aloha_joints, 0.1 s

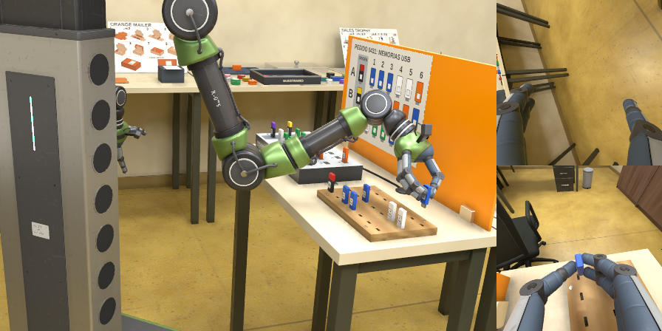R joints 64 14 108 147 74 -35, 156 -760 854, -69 -38 -62, -54 83 10, 5, tips 0 -11 145, 12 11 146, -12 12 146. L joints 0 -8 119 0 -104 0, 510 220 700, 72 0 -69, -69 0 -72, 126, tips 0 75 145, 12 -74 147, -12 -74 147. Torso joints 458. Base. Camera -1029 -807 1263, 89 34 -31, 38 -93 5
[0.002, -0.148, 2.071, 0.002, -1.815, -0.002, 1.00, 0.000, 0.075, 0.145, 0.012, -0.074, 0.147, -0.012, -0.074, 0.147, 1.121, 0.253, 1.890, 2.573, 1.296, -0.611, 0.04, 0.000, -0.011, 0.145, 0.012, 0.011, 0.146, -0.012, 0.012, 0.146, 0.458, 0.000, 0.000, 0.000]

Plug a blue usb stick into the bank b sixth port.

[0.003, -0.147, 2.071, 0.002, -1.815, -0.002, 1.00, 0.000, 0.075, 0.145, 0.012, -0.074, 0.147, -0.012, -0.074, 0.147, 1.039, 0.258, 1.973, 2.523, 1.410, -0.604, 0.00, 0.000, -0.005, 0.142, 0.012, 0.005, 0.144, -0.012, 0.008, 0.144, 0.458, 0.000, 0.000, 0.000]
